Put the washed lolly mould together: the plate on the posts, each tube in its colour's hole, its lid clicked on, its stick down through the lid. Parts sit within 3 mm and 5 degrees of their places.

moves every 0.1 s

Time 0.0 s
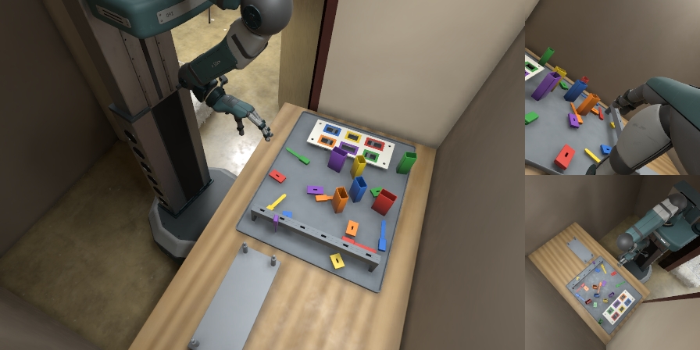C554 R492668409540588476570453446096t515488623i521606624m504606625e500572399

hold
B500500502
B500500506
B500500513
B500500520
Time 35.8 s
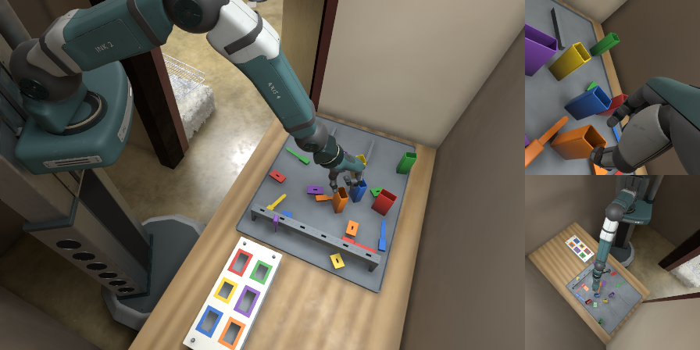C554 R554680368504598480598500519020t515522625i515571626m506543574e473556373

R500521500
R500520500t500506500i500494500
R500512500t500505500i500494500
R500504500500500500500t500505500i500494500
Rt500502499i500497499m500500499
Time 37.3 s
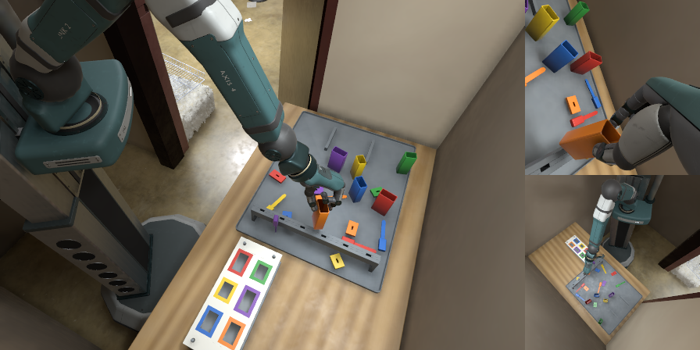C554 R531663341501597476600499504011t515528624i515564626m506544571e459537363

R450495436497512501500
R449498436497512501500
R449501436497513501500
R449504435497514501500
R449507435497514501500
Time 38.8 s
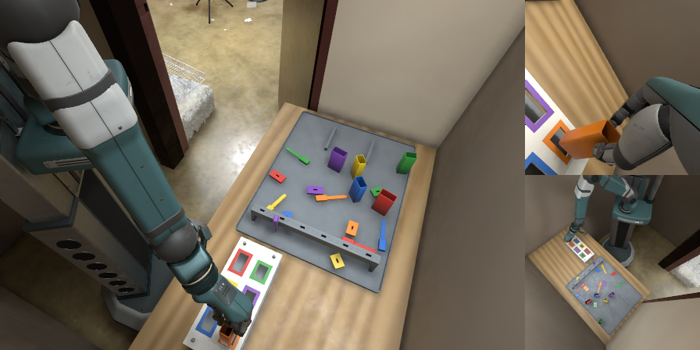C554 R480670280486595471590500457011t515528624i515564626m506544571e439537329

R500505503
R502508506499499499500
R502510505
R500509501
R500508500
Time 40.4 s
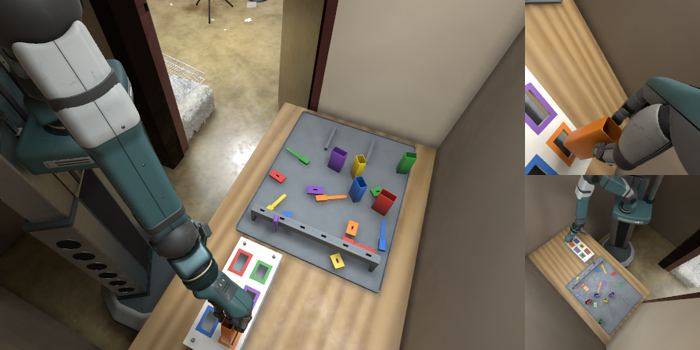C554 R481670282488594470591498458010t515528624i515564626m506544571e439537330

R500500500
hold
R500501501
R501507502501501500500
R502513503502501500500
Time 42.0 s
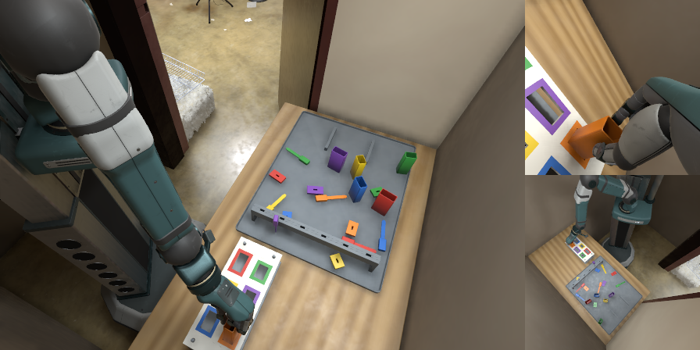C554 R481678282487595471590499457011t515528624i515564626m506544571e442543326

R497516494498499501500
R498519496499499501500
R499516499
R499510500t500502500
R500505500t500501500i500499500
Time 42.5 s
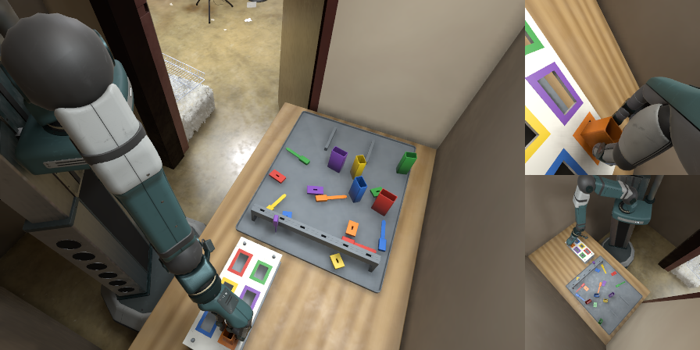C554 R480686280486594470591500458011t515528624i515564626m506544571e445550323

Rt500499500i500501500
Rt500497500i500504500
Rt500495500i500506500
Rt500495500i500507500m500500502
Rt500498500i500504500
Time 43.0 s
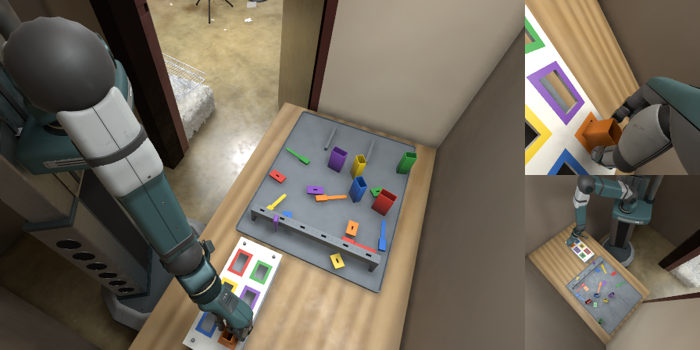C554 R480686280486594470591500458018t515523624i515570626m506544571e445551322

Rm500500502
Ri500499500m500500502
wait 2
R500485501t500499500i500501499
R502469503501500499500
R508451509502500499500
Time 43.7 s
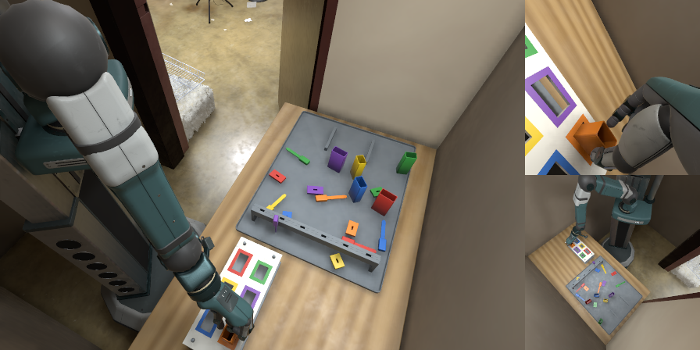C554 R480680281486594470591500458020t515522624i515571625m507544574e443545325

R514441518503498499500
R524441530503496499500
R532449542504493499500
R540462552505491499500
R545474558505490498500
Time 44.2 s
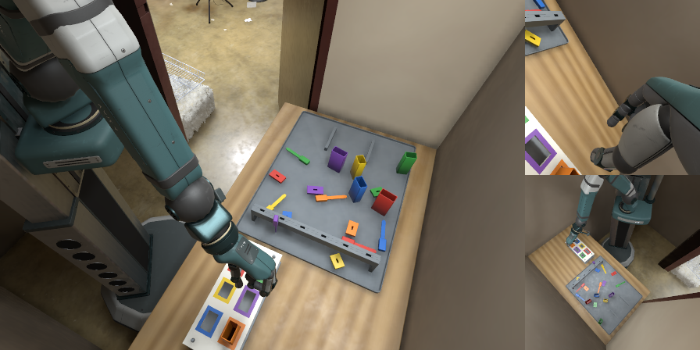C554 R494654298491596474594500466020t515522624i515572625m507544574e437525345

R548486561506490498500
R549494563506490499500
R550500565506490499500
R550505566507491499500
R550510566507492499500
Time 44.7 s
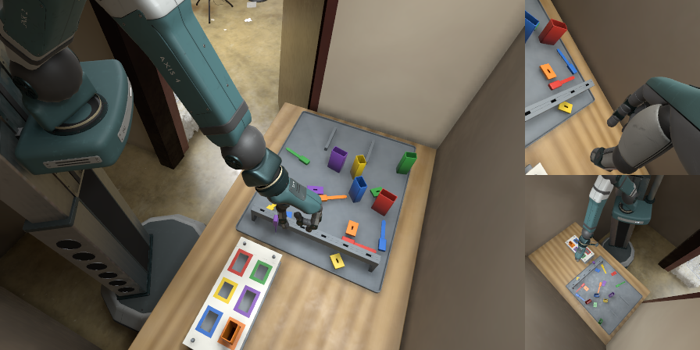C554 R519651328497598483599500483020t515522624i515572625m507544574e445526358

R550513565506493498500
R549516564506494498500
R548518564506494499500
R548521564506494499500
R547523564506495499500
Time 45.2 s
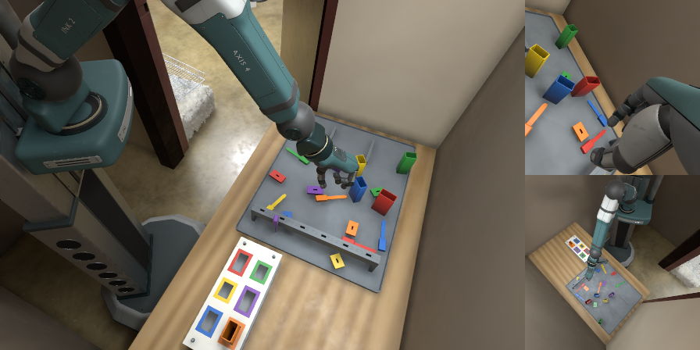C554 R544659359499600493600500495021t515522624i515572625m507544574e461538369

R547525563505495499500
R546526562505495499500
R544528560504496499500
R540528555504496499500
R532525544503497499500
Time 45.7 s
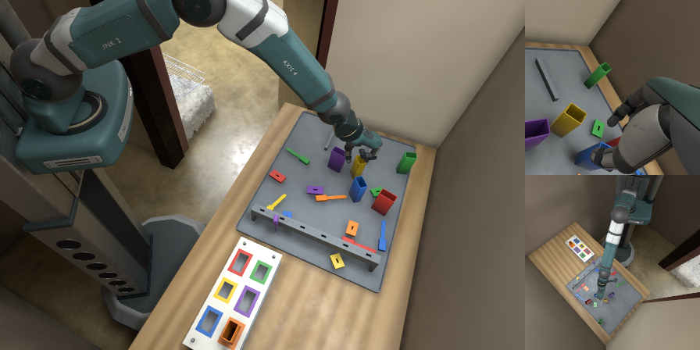C554 R568672389499600501600501503021t515522624i515572625m507544574e474560382

R522520532502498499500
R511511517
R504504507
hold
hold
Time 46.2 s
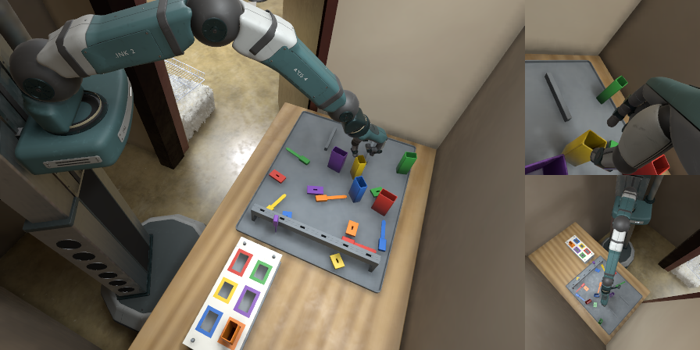C554 R574677397500600503600500505021t515522624i515572625m507544574e477569385

hold
hold
R500508501498497500500
R500516501496494500500t501505500i500496500
R500522500
R500521500t501505500
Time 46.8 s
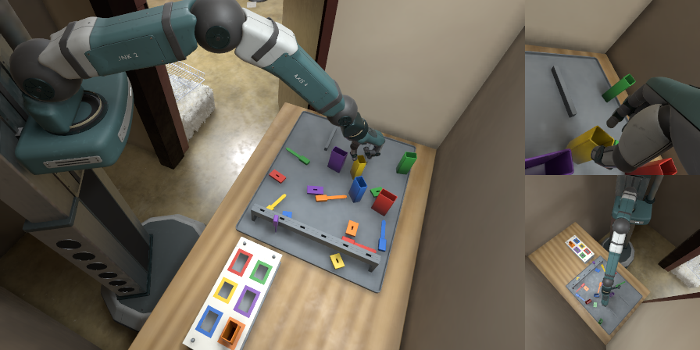C554 R574683398500600499600500510016t515525624i515569625m507544574e478574386

R499514500t500504500i500496500
R500505500500500499500t500504500
Rt500504500i500496500
Rt500499500i500496500
R500500500499499500500t500502499i500498499m500500499
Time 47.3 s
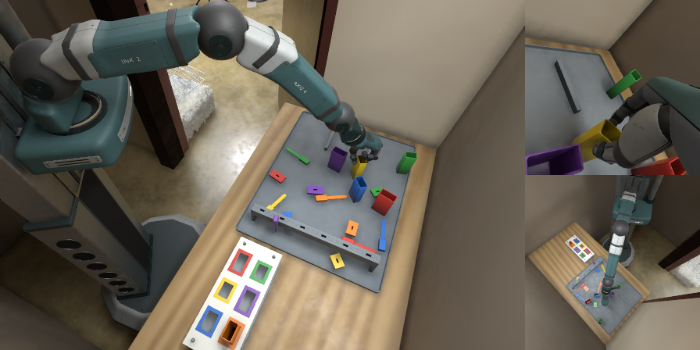C554 R574686398501600499600500510011t515529625i515566625m507544574e479576386

R500500501496495500500m500500498
R500500501492489499500t500505499i500499500m500500497
R499500502487482496500
R498501503483476494500i500497500m500500498
R497501504481474492500t500502500
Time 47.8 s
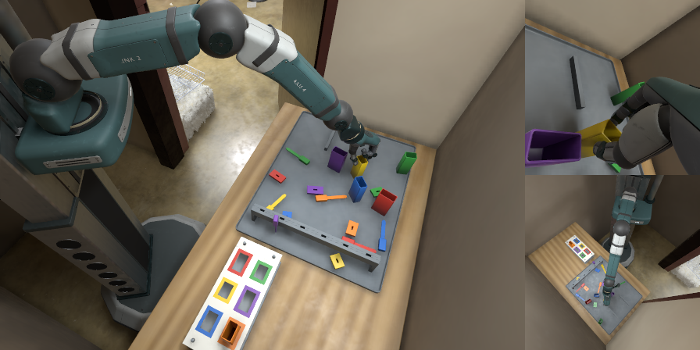C554 R574686398508598482594499534010t515530624i515566626m507544571e479576387

R497502504481475491500
R497502503485480492500
R497499501489487493500
R498486499495494496500
R498470497
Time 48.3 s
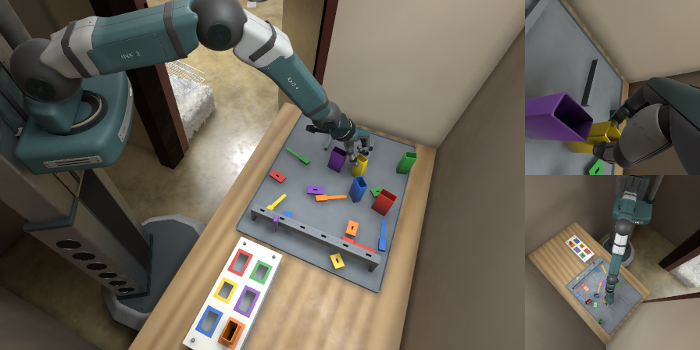C554 R573685398528589465579500561010t515529625i515565625m507544571e478572389

R492451492501502501500
R485439485502504502500
R474437473502507502500
R464445462503509503500
R455458453503511503500
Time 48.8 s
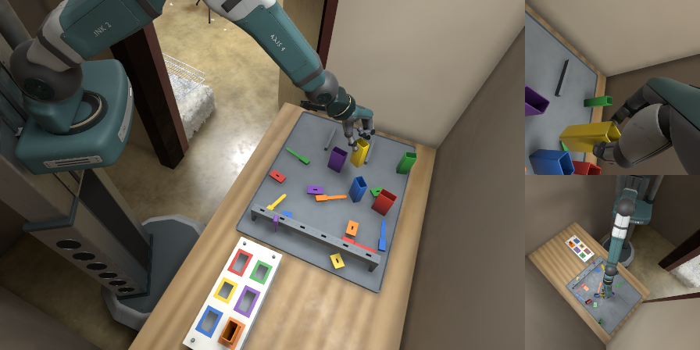C554 R563656388523591465584499554010t515529625i515565625m507544571e466545384

R450470447503512503500
R447482444503514503500
R445491442504516503500
R445499440504517502500
R444504439504518502500
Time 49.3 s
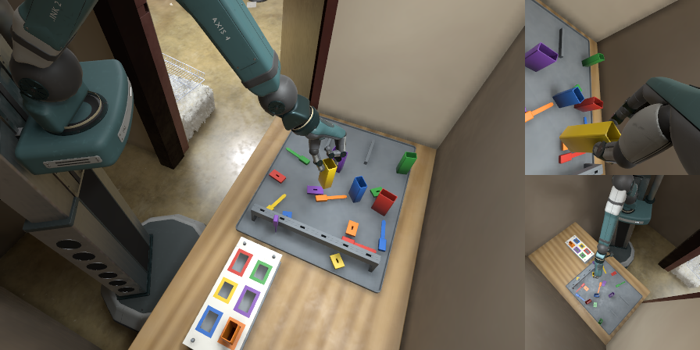C554 R534648361512594467595499531010t515529625i515565625m507544571e450527372

R444509439504519502500
R444513440504519502500
R445516440503520501500
R445519440503521501500
R444522440503522501500
